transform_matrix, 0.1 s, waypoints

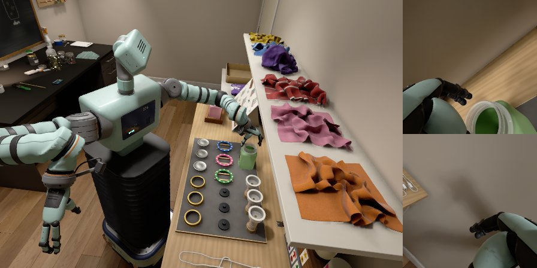R 359 -461 321, 0 0 -100, 50 -87 0, 81, tips 13 -10 103, 18 89 104, 3 90 105. L 503 340 153, 0 0 -100, -70 -71 0, 79, tips 13 7 104, 20 -85 105, 5 -85 105. Base. Camera 759 -533 852, -42 67 -61, 81 58 7
right matrix: 0.866 0.500 -0.001 0.359 0.500 -0.866 0.001 -0.461 0.000 -0.001 -1.000 0.321; gripper: 0.081; thumb: 0.013 -0.010 0.103; index: 0.018 0.089 0.104; middle: 0.003 0.090 0.105
left matrix: 0.714 -0.700 -0.001 0.503 -0.700 -0.714 0.005 0.340 -0.004 -0.002 -1.000 0.153; gripper: 0.079; thumb: 0.013 0.007 0.104; index: 0.020 -0.085 0.105; middle: 0.005 -0.085 0.105
base: 0.000 0.000 0.000

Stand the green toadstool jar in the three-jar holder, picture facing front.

right matrix: 0.861 0.509 0.000 0.359 0.509 -0.861 0.003 -0.461 0.001 -0.002 -1.000 0.321
left matrix: 0.712 -0.703 -0.001 0.503 -0.703 -0.712 0.002 0.340 -0.002 0.000 -1.000 0.136; gripper: 0.081; thumb: 0.012 0.007 0.105; index: 0.020 -0.086 0.105
